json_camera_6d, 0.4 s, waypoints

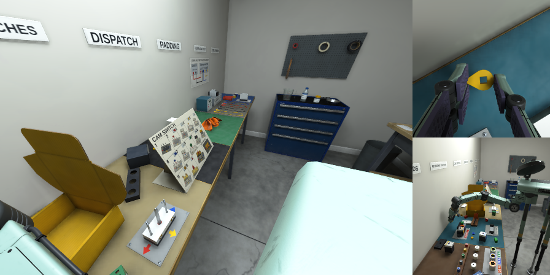R -739 389 238, -22 67 71, 79 -31 54, 30. Base. Camera 524, 0 -87 -50
{"arm": {"position": [-0.739, 0.389, 0.238], "rotation": [-0.577, -0.677, 0.457, 0.785, -0.306, 0.538], "gripper": 0.030}, "base": [0.000, 0.000, 0.000]}

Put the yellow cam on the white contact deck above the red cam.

{"arm": {"position": [-0.681, 0.280, 0.167], "rotation": [-0.433, -0.694, 0.574, 0.875, -0.170, 0.454], "gripper": 0.028}, "base": [0.000, 0.000, 0.000]}
